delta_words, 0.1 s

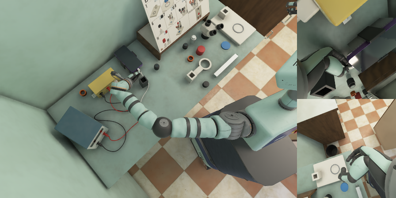R 684 677 652, -61 60 52, 71 70 2, 12, tips 14 22 91, 14 56 91, 5 37 62. L -47 900 412, 59 5 80, 5 -100 3, 0, tips 3 -36 101, 18 -44 105, 5 -49 106. Base. Camera 940, 1 96 26, 100 -1 0

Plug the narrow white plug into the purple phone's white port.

R right 1 down 1 tipaway 0 open 1t500500500i500500500m500500500 L left 1 up 5 away 2 tipaway 1t513474486i498522487m499517491 B500500500
